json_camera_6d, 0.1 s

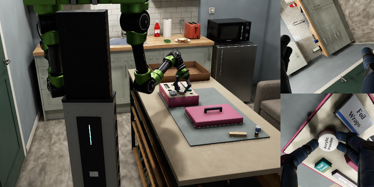R 281 -22 1949, 1 92 38, -86 -19 47, 30, tips 0 -24 145, 12 23 147, -12 24 146. L -571 -249 2019, 15 8 98, -45 89 0, 126, tips 0 75 145, 12 -74 147, -12 -74 147. Base. Camera 827, -2 -93 -38
{"right": {"position": [0.281, -0.022, 1.949], "rotation": [-0.507, 0.333, -0.795, -0.862, -0.188, 0.471], "gripper": 0.030, "thumb": [0.000, -0.024, 0.145], "index": [0.012, 0.023, 0.147], "middle": [-0.012, 0.024, 0.146]}, "left": {"position": [-0.571, -0.249, 2.019], "rotation": [0.879, 0.445, -0.173, -0.452, 0.892, -0.004], "gripper": 0.126, "thumb": [0.000, 0.075, 0.145], "index": [0.012, -0.074, 0.147], "middle": [-0.012, -0.074, 0.147]}, "base": [0.000, 0.000, 0.000]}

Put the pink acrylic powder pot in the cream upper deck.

{"right": {"position": [0.280, -0.017, 1.951], "rotation": [-0.507, 0.333, -0.795, -0.862, -0.187, 0.472], "gripper": 0.015, "thumb": [0.000, -0.016, 0.142], "index": [0.012, 0.016, 0.145], "middle": [-0.012, 0.017, 0.144]}, "left": {"position": [-0.570, -0.249, 2.019], "rotation": [0.879, 0.445, -0.172, -0.453, 0.892, -0.003], "gripper": 0.126, "thumb": [0.000, 0.075, 0.145], "index": [0.012, -0.074, 0.147], "middle": [-0.012, -0.074, 0.147]}, "base": [0.000, 0.000, 0.000]}
